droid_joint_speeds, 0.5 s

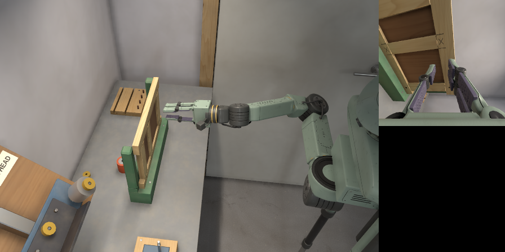R joints 90 95 -67 129 -134 47 -21, 779 -139 276, 99 3 -16, 16 -14 98, 28. Torso joints 612. Base. Camera 534 673 1059, 15 -69 -71, -97 -22 1

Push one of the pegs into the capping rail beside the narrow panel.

[0.07, 0.18, 0.13, -0.08, 0.60, 0.38, 0.19, 0.83, 0.001, 0.000, 0.000, 0.000]
